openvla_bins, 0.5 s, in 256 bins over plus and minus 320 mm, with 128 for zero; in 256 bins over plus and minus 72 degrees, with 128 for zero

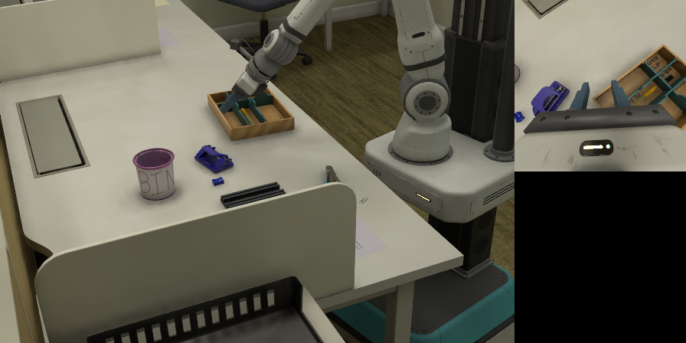R -77 -177 1849, -60 57 56, 27 -51 81, 41. Base. Camera 870, -5 -86 -50

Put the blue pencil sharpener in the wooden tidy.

124 154 82 132 151 152 95 128 128 128
